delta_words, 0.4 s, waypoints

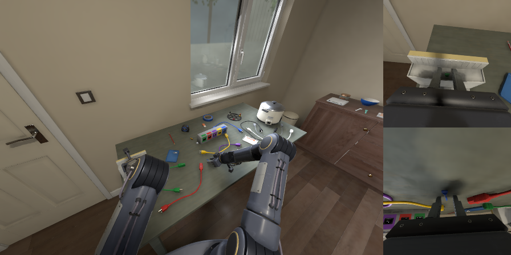R 136 757 610, -54 71 46, -65 0 -76, 28. L -376 670 529, -40 64 65, 85 0 52, 26. Base. Camera 772, 0 60 80, 100 0 0

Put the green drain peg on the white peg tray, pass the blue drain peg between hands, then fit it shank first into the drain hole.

R right 1 down 2 tipaway 0 close 28 L down 1 close 26 B500500500
